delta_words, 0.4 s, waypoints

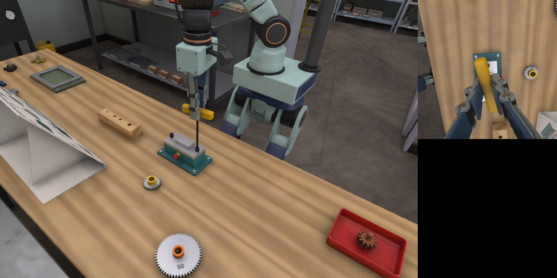R -20 394 606, 0 100 -1, -44 -1 -90, 17. Base. Camera 596, 2 63 78, 100 -3 0

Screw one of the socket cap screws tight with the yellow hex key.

R down 1 cw 55 tipright 1 close 16 B500500500
